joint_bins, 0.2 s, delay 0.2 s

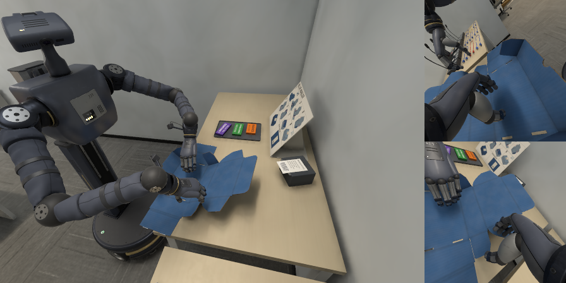R joints 53 29 -44 78 67 -74 -11, 618 -140 118, -15 6 -99, 72 69 -7, 52, tips 15 13 125, 20 80 125, 4 81 125, -12 81 122, -28 83 109. L joints 54 35 -66 95 79 -59 -34, 518 58 67, 6 -1 -100, -16 99 -2, 51, tips 15 -14 124, 21 -80 125, 4 -80 125, -12 -81 122, -27 -83 109. Torso joints 662. Base. Camera 879 -510 721, -29 73 -62, 94 33 -6

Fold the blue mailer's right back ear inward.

129 126 129 127 104 118 186 137 128 128 128 128 128 128 128 128 128 128 128 128 128 128 128 124 126 127 122 127 132 125 138 128 128 128 128 128 128 128 128 128 128 128 128 128 128 128 128 128 128 128
